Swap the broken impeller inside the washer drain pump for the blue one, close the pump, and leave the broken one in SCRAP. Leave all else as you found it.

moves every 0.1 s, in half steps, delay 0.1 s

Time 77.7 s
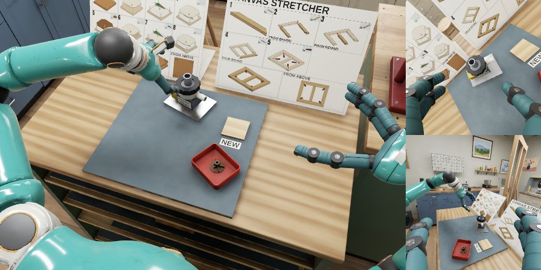C553 R547609338428508569568488572126t500425646i512574647m488574647e589679292 L470644410528578556542543420090t500554645i512447647m488447647e381617374

hold
hold
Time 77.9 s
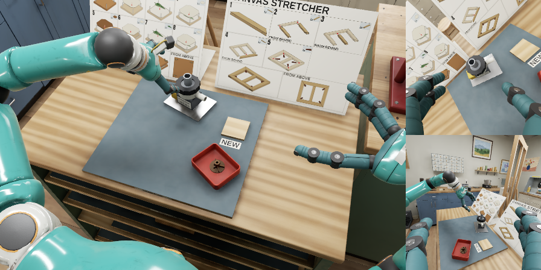C553 R547609338428508569568488572126t500425646i512574647m488574647e589679292 L470644410528578556542543420090t500554645i512447647m488447647e382617374

done
